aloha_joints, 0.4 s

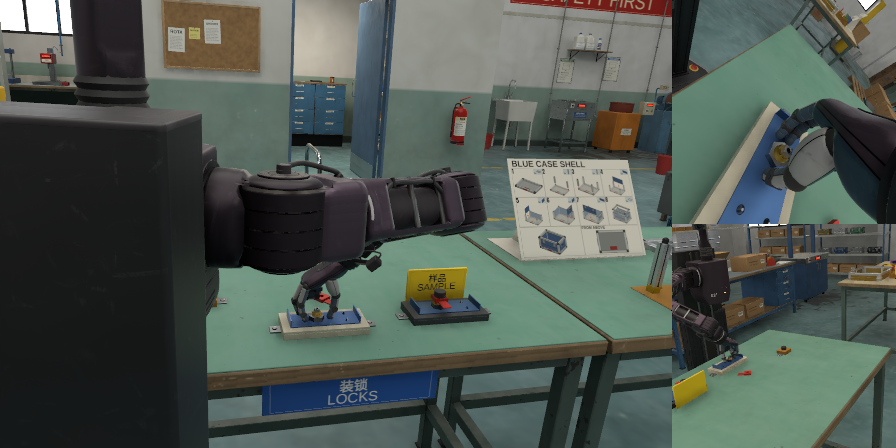R joints 86 51 -112 84 131 -58 -89, 466 -190 32, 0 0 -100, -21 98 0, 37, tips 13 14 104, 20 64 105, 5 64 105, -8 34 55, -18 33 50. Torso joints 654. Base. Camera -447 -227 504, 95 1 -30, 3 -100 5
[1.505, 0.887, -1.949, 1.458, 2.293, -1.018, -1.556, 0.46, 0.013, 0.014, 0.104, 0.020, 0.064, 0.105, 0.005, 0.064, 0.105, -0.008, 0.034, 0.055, -0.018, 0.033, 0.050, 0.654, 0.000, 0.000, 0.000]

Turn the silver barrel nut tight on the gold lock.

[1.513, 0.681, -2.000, 1.211, 2.317, -1.391, -2.078, 0.46, 0.013, 0.014, 0.104, 0.020, 0.064, 0.105, 0.005, 0.064, 0.105, -0.008, 0.034, 0.055, -0.018, 0.033, 0.049, 0.653, 0.000, 0.000, 0.000]
